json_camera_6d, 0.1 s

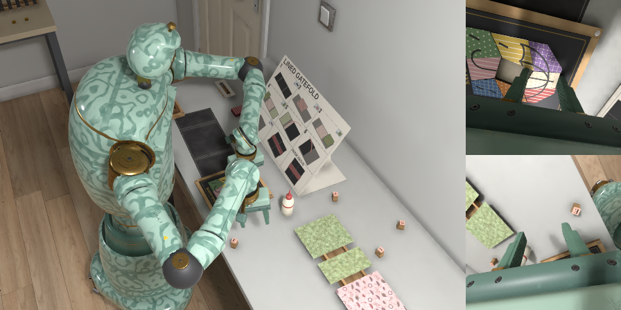R 63 192 1391, 19 68 71, -98 16 11, 60. L 41 86 1635, 0 70 72, 91 -29 29, 47. Base. Camera 1270, 1 -69 -73
{"right": {"position": [0.063, 0.192, 1.391], "rotation": [0.036, 0.715, -0.699, -0.982, 0.156, 0.109], "gripper": 0.060}, "left": {"position": [0.041, 0.086, 1.635], "rotation": [-0.410, -0.656, 0.633, 0.912, -0.294, 0.287], "gripper": 0.047}, "base": [0.000, 0.000, 0.000]}

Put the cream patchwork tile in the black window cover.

{"right": {"position": [0.063, 0.192, 1.391], "rotation": [0.036, 0.714, -0.699, -0.982, 0.156, 0.109], "gripper": 0.060}, "left": {"position": [0.043, 0.086, 1.637], "rotation": [-0.410, -0.656, 0.634, 0.912, -0.293, 0.286], "gripper": 0.042}, "base": [0.000, 0.000, 0.000]}
